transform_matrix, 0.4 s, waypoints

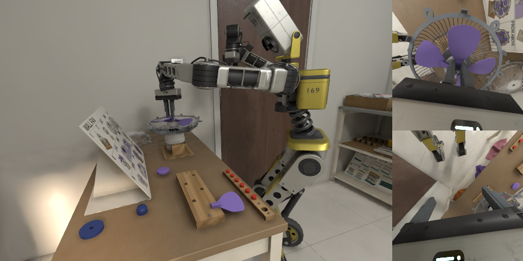R 275 48 343, 0 0 -100, 0 100 0, 110. L 526 252 199, 0 0 -100, 100 9 0, 13. Base. Camera 54 1016 371, 39 -88 -28, -92 -39 -6
right matrix: -1.000 0.000 0.000 0.275 0.000 1.000 0.000 0.048 0.000 0.000 -1.000 0.343; gripper: 0.110
left matrix: -0.090 0.996 -0.001 0.526 0.996 0.090 0.003 0.252 0.003 -0.001 -1.000 0.199; gripper: 0.013
base: 0.000 0.000 0.000

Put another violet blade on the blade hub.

right matrix: -1.000 0.000 0.000 0.275 0.000 1.000 0.001 0.048 0.000 0.001 -1.000 0.343
left matrix: -0.102 0.995 0.004 0.526 0.995 0.102 -0.010 0.253 -0.010 0.003 -1.000 0.195; gripper: 0.000
